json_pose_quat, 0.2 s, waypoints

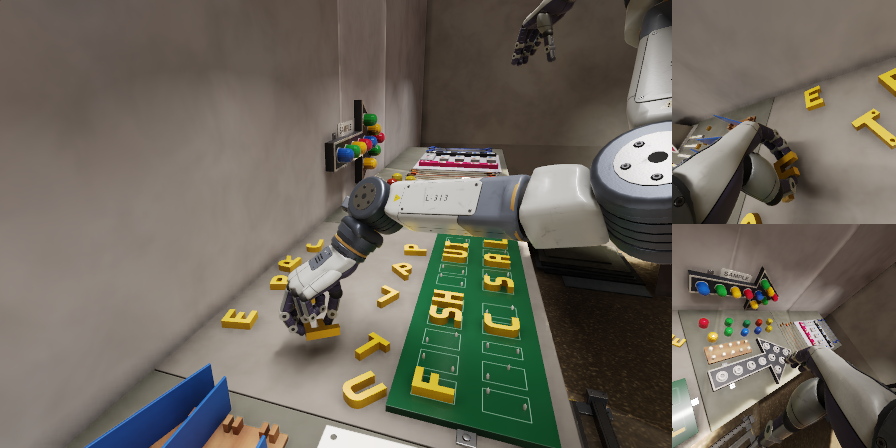R 516 59 461, 0 0 -100, 100 0 0, 96, tips 15 -12 123, 21 106 124, 4 106 125, -13 107 122, -28 104 102. L 176 698 49, 0 1 -100, -2 -100 -1, 28, tips 15 -25 124, 23 -68 125, 7 -68 125, -10 -41 58, -21 -41 53. Base. Camera -345 784 413, 91 -22 -34, -25 -97 -3
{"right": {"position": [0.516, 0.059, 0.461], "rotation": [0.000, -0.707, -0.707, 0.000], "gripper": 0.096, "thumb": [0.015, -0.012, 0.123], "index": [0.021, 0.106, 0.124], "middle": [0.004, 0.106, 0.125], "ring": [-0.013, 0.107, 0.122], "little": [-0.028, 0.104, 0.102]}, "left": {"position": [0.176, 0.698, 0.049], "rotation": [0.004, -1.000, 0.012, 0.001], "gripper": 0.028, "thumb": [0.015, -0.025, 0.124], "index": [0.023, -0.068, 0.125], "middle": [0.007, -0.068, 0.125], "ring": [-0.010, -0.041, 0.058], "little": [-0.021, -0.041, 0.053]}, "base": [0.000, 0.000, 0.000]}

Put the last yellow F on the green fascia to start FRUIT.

{"left": {"position": [0.198, 0.645, 0.061], "rotation": [0.001, -0.998, 0.062, -0.003], "gripper": 0.014, "thumb": [0.016, -0.040, 0.120], "index": [0.022, -0.060, 0.123], "middle": [0.006, -0.060, 0.123], "ring": [-0.010, -0.041, 0.057], "little": [-0.021, -0.041, 0.052]}}
